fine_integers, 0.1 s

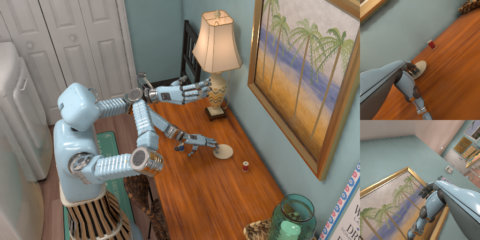R 573 -156 672, 89 46 2, 44 -86 26, 108, tips 16 23 126, 25 155 127, 7 155 127, -11 156 122, -28 156 103. L 674 47 16, 2 0 -100, -98 18 -2, 108, tips 16 -9 119, 25 -170 118, 7 -170 118, -11 -171 113, -28 -167 90. Camera 219 -1213 1431, 19 73 -65, 95 -30 -5
57335,-15633,67222,-19480,-7599,-21309,10800,1609,2281,12634,2491,15525,12731,654,15510,12730,-1140,15582,12246,-2803,15588,10297,67409,4653,1646,-19975,24081,-213,10800,1607,-916,11912,2507,-17004,11774,713,-17021,11796,-1129,-17106,11302,-2836,-16746,9035

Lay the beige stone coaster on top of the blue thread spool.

57385,-15615,67197,-19490,-7592,-21305,10800,1608,2282,12634,2493,15526,12730,655,15507,12731,-1141,15580,12247,-2804,15589,10297,65574,5102,1353,-20089,24162,-16,10769,1613,-862,11880,2511,-16983,11787,720,-16670,12014,-1121,-17074,11248,-2818,-16751,9038
